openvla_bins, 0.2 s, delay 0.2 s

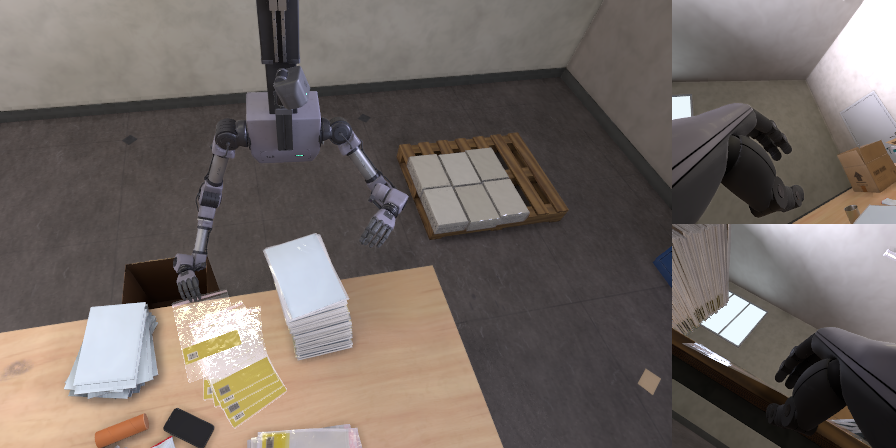R -568 304 1731, 40 89 -23, 20 -33 -92, 27, tips 15 25 124, 22 67 125, 5 68 125, -13 68 122, -33 71 109. L 94 55 1416, -58 81 -8, 1 10 99, 40, tips 15 -19 124, 23 -74 126, 5 -75 125, -13 -75 122, -34 -75 109. Base. Camera 1608, 6 -59 -81

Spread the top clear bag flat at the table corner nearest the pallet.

128 128 128 128 129 129 60 128 128 128 128 127 128 128 126 128 128 125 128 128 126 128 128 128 128 128 128 128 109 128 128 128 128 128 128 128 128 128 128 128 128 128 128 128 128 128 128
